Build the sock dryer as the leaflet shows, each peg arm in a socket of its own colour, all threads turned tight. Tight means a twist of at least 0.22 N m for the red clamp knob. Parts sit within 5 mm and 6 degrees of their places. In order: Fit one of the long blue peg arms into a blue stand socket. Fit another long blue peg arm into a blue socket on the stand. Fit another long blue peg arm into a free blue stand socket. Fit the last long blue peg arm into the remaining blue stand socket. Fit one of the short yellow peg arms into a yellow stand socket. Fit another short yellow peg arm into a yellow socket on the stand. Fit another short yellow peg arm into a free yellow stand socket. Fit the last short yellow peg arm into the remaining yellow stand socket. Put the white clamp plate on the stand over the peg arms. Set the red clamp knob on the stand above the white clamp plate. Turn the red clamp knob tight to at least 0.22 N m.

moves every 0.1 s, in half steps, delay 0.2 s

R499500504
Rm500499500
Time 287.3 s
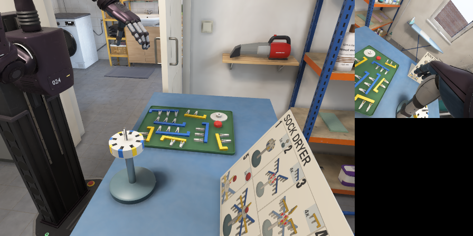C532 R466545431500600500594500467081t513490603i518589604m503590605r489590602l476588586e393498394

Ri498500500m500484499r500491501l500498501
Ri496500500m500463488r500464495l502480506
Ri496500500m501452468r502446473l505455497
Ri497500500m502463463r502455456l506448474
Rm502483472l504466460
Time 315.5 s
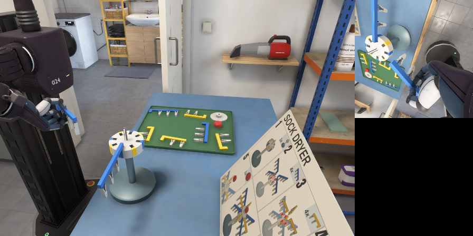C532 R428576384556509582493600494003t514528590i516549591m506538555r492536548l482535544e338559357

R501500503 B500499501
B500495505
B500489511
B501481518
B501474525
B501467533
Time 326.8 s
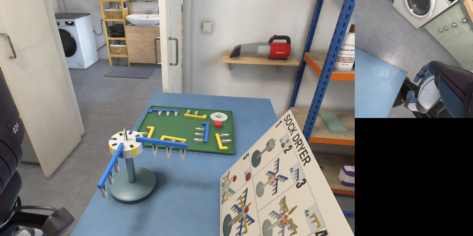C532 R447584289502584555449548429012t514522591i514557592m506536563r492534556l482533550e397506286

R445510403452498527500
R457508424462498522500
R468508448474498517500
R482506471484498510500
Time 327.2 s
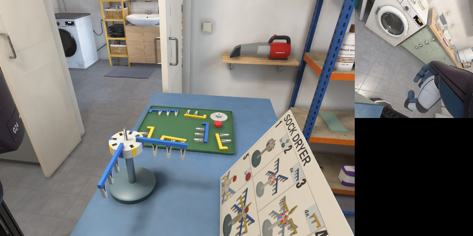C532 R435586267484596524444511418012t514522591i514557592m506536563r492534556l482533550e402500292

hold
hold
hold
hold
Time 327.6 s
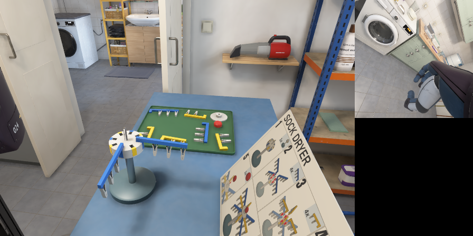C532 R430587259477597512445497417012t514522591i514557592m506536563r492534556l482533550e406500293

hold
R501502503
hold
hold
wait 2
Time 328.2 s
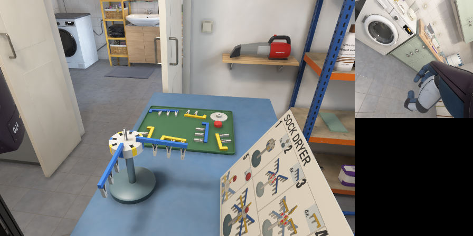C532 R430588259477597511445496417012t514522591i514557592m506536563r492534556l482533550e406501293

B502503501
B506508503
B510513506
B514518508
B518523510
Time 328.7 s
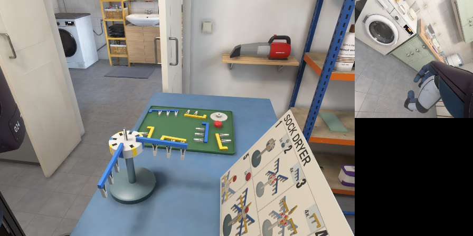C532 R431588261477597512445497417012t514522591i514557592m506536563r492534556l482533550e407501294

B521527512
B524532514
B527536516
B530539517
